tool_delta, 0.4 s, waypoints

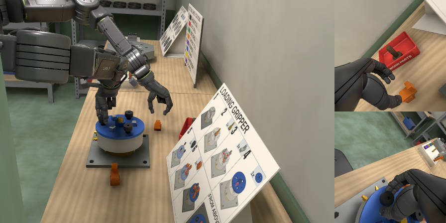R -165 469 909, 8 98 -17, -38 19 91, 29, tips 11 18 104, 20 60 105, 5 60 105, -8 33 52, -18 33 47. L 5 512 1077, 0 100 1, -100 0 1, 32, tips 13 -17 104, 20 -61 105, 6 -62 105, -8 -34 56, -18 -33 50. Base. Camera 1447, 3 43 90, 100 -7 0

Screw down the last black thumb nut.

R500503500499495474488t502511498i499496499m500495498r499501501l500500501 L499500500500500500501t500500500m500500500r500501499l501500500 B500500500
